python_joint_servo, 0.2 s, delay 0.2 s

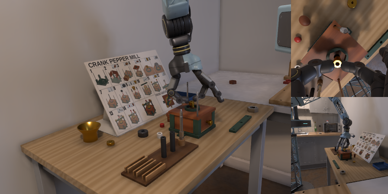R joints -61 58 -35 106 38 35 98, 583 307 931, -1 -19 -98, -5 -98 19, 12, tips 0 -23 158, 30 95 176, 0 13 161, -30 95 176. Torso joints 693. Base. Camera -302 478 1212, 96 0 -28, -2 -100 -6
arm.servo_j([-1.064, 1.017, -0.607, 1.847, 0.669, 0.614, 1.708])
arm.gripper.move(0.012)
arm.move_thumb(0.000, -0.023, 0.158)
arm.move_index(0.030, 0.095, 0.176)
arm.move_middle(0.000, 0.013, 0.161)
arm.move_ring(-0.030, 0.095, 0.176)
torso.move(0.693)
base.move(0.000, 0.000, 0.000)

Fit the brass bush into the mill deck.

arm.servo_j([-1.058, 1.031, -0.604, 1.834, 0.668, 0.621, 1.710])
arm.gripper.move(0.000)
arm.move_thumb(0.000, -0.015, 0.154)
arm.move_middle(0.000, 0.002, 0.154)
